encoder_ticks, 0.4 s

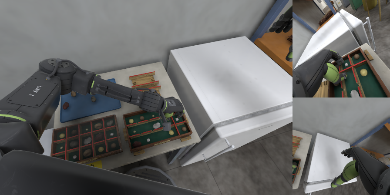R joints 95 58 -59 112 -104 98 -131, 471 -260 443, 0 0 -100, 100 0 0, 96, tips 15 -12 123, 21 106 124, 4 106 125, -13 107 122, -28 104 102. L joints 69 24 -107 102 30 -37 53, 409 -53 52, 4 -8 -100, -57 82 -9, 31, tips 15 -23 124, 23 -69 125, 7 -68 125, -10 -41 60, -22 -40 53. Torso joints 462. Base. Head 12 56. Camera 93 13 659, 54 11 -83, 20 -98 0
3126,2708,1372,3324,860,3166,554,96,15,-12,123,21,106,124,4,106,125,-13,107,122,-28,104,102,2828,2317,826,3209,2386,1627,2649,31,15,-23,124,23,-69,125,7,-68,125,-10,-41,60,-22,-40,53,462,0,0,2048,2181,2687

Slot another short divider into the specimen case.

3125,2708,1372,3324,859,3166,553,96,15,-12,123,21,106,124,4,106,125,-13,107,122,-28,104,102,2821,2351,883,3248,2368,1508,2747,31,15,-24,125,23,-70,125,7,-69,125,-10,-41,63,-21,-39,58,462,0,0,2048,2181,2687
